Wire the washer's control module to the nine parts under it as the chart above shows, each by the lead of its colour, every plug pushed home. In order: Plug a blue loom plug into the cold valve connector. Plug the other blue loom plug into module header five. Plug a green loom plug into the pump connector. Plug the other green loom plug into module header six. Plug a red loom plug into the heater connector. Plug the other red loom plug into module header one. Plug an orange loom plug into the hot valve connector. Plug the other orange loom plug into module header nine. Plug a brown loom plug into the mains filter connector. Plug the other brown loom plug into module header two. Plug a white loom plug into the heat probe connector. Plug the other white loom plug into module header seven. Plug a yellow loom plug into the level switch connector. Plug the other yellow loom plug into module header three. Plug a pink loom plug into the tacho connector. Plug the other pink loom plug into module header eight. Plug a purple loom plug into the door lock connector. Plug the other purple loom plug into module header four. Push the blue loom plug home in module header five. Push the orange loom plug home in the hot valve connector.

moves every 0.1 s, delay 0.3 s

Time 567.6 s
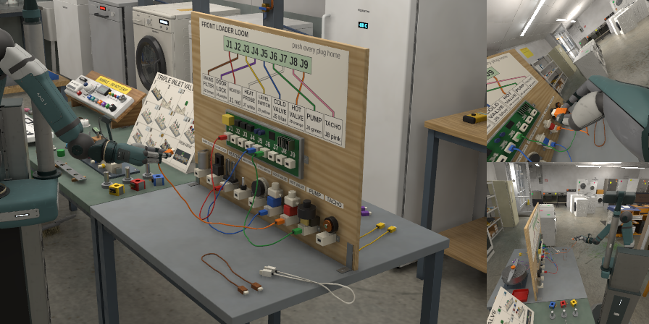C519 R441667750584518551551506414005t516532624i516559626m506545562e328589753

B469500488
B477500491
B485500494
B493500497
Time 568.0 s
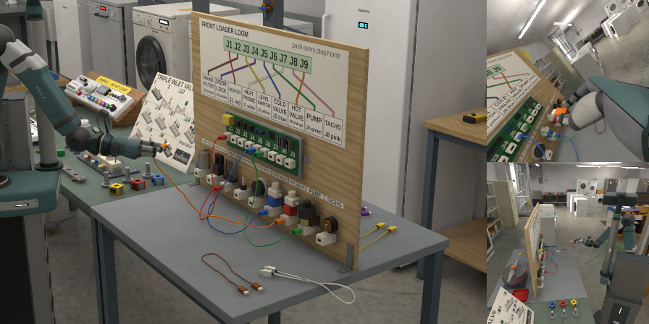C519 R436667762586518548548506412005t516532624i516559626m506545562e324589772

hold
hold
B500500500
hold
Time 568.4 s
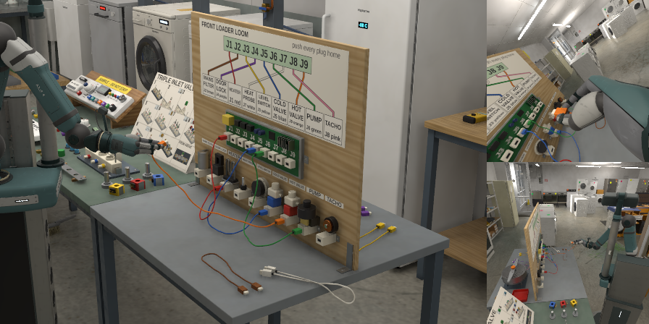C519 R434667769587518546546506411005t516532624i516559626m506545562e322589779

hold
hold
hold
R514502497499500501500
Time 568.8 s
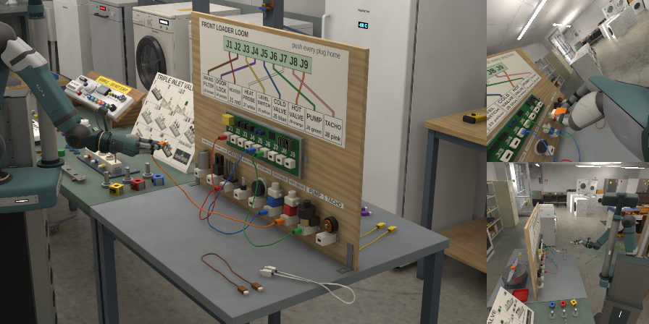C519 R434667769587518546546506411005t516532624i516559626m506545562e322589779

R531504492498500503500
R547507488498500504500
R556508485497501505500
R560508482497501506500
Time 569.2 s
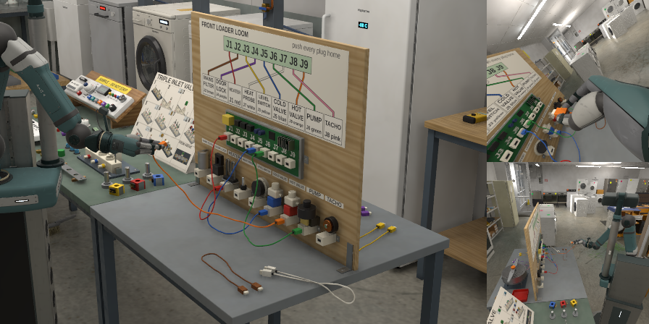C519 R436667768587518546546505411005t516532624i516559626m506545562e324590778

R561508480497501506500
R561508479496501506500
R561508478496501506500
R561508478497500505500
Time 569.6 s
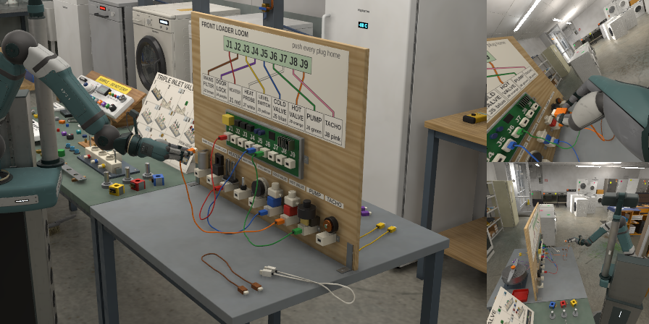C519 R459671762585527545545506411005t516532624i516559626m506545562e340596775

R560510482497500505500
R558514497498498503500t501519494i503481493
R556516513499496502500
R551514524499495501500
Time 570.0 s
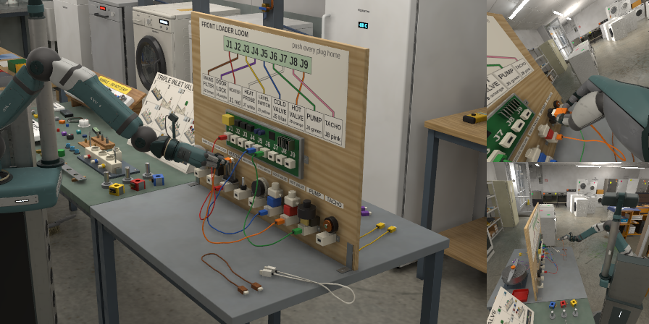C519 R483675754583535544545505411005t516532624i516559626m506545562e357608771

R544510527500495499500
R532505522500497499500
R520501514500498499500
R509498506
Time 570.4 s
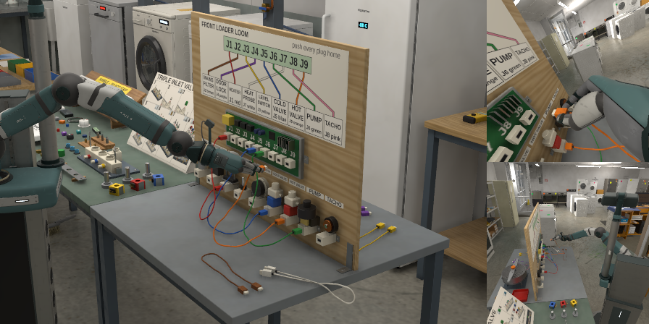C519 R510682757578541547549505413005t515532624i516559626m506545562e373627770

R503499501
R500500500
hold
hold
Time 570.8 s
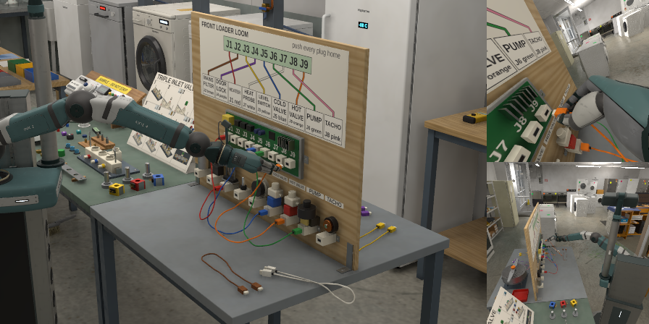C519 R520683764577540550552505415005t515532624i516559626m506545562e380638772

hold
hold
hold
R502500502500500499500
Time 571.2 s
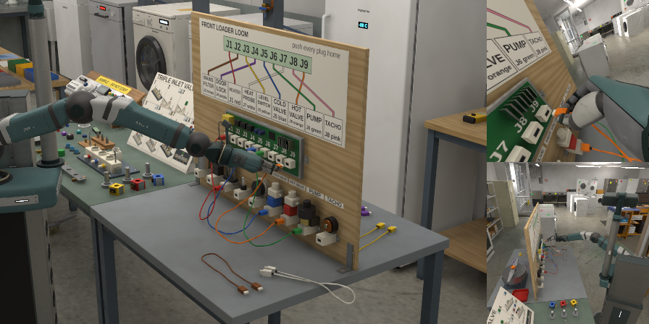C519 R521683764577540550552505415005t515532624i516559626m506545562e380638772

R505500504
R507500505500499499500
R507500504
R505500504
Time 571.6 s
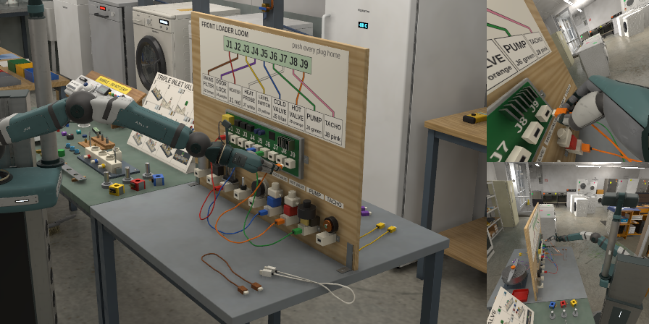C519 R521683764577540550552505415005t515532624i516559626m506545562e380639773

R504499504501500499500
R503499503504501494500
R502499503507502489500
R502500503508502487500
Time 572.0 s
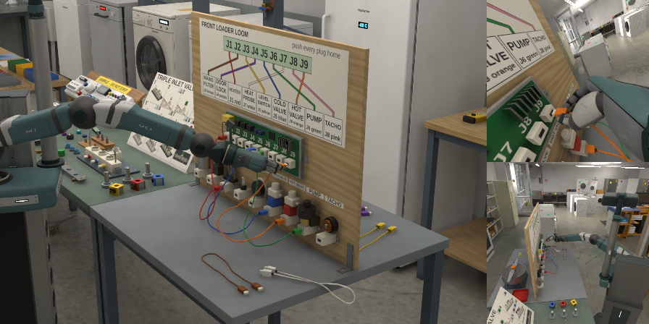C519 R524683766577539551553504415005t515532624i516559626m506545562e382643773

R501500503508502487500
R501500502505501491500
hold
Ri504479492
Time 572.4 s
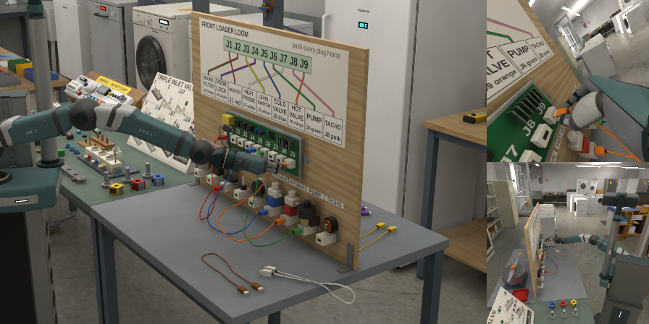C519 R524683767581527551552505415005t514532624i516559626m506545562e382645773

hold
hold
hold
hold
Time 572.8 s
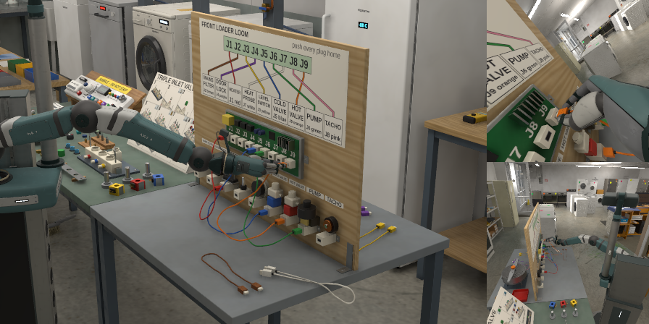C519 R525682767584516551552504414005t513532624i516559626m506545562e383646774

hold
hold
Rt506526490i503472487m500500501
Rt506529488i503470485
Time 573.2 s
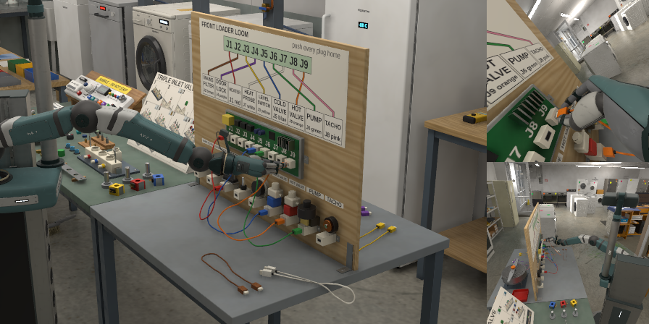C519 R525682767584516551552504414004t512532624i518559626m506545562e383646774

R502500502
R502500502i505470485
Rt507530488
R503499503i505469485
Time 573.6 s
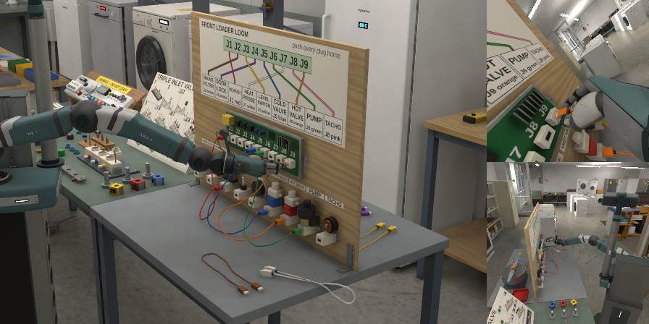C519 R525682767584516551552504414004t512532624i517558626m506545563e383646774

R504500504
R504500504
hold
R503500504500500500500
